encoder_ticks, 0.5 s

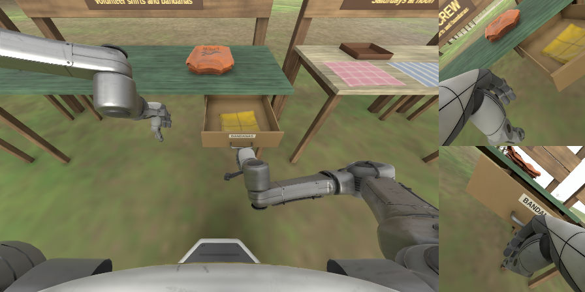R joints 44 43 -85 133 -4 -95 98, 499 -94 665, 21 0 -98, 98 0 21, 1, tips 17 42 134, 25 59 135, 7 60 136, -11 60 131. L joints 107 74 -104 127 -115 59 -96, 524 205 853, 0 0 -100, -100 2 0, 55, tips 13 -15 134, 25 -86 135, 6 -86 136, -11 -87 131. Torso joints 543. Base. Head 0 50. Camera 131 1 1237, 64 0 -77, 0 -100 0
2545,2541,1077,3556,2004,968,3160,1,17,42,134,25,59,135,7,60,136,-11,60,131,3269,2894,868,3495,737,2720,956,55,13,-15,134,25,-86,135,6,-86,136,-11,-87,131,543,0,0,2048,2049,2617

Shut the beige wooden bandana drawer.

2557,2542,1098,3524,2028,1000,3148,2,17,41,135,25,60,135,7,60,136,-11,61,131,3269,2894,868,3495,737,2720,956,55,12,-15,134,25,-86,135,7,-87,135,-11,-87,131,543,0,0,2048,2049,2616
